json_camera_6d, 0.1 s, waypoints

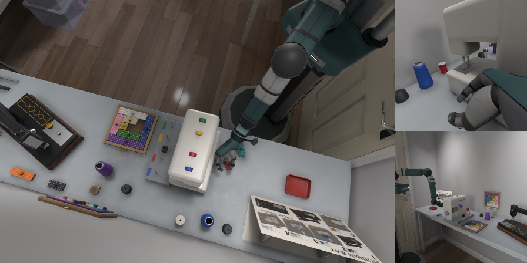R 124 162 1077, 9 92 39, -99 14 -10, 14, tips 15 27 124, 15 67 125, 7 44 74. Base. Camera 1141, 5 -33 -94
{"arm": {"position": [0.124, 0.162, 1.077], "rotation": [0.141, 0.373, -0.917, -0.986, 0.138, -0.095], "gripper": 0.014, "thumb": [0.015, 0.027, 0.124], "index": [0.015, 0.067, 0.125], "middle": [0.007, 0.044, 0.074]}, "base": [0.000, 0.000, 0.000]}

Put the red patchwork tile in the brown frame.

{"arm": {"position": [0.122, 0.162, 1.081], "rotation": [0.136, 0.374, -0.917, -0.987, 0.132, -0.092], "gripper": 0.013, "thumb": [0.015, 0.027, 0.124], "index": [0.015, 0.066, 0.125], "middle": [0.007, 0.044, 0.074]}, "base": [0.001, 0.000, -0.001]}
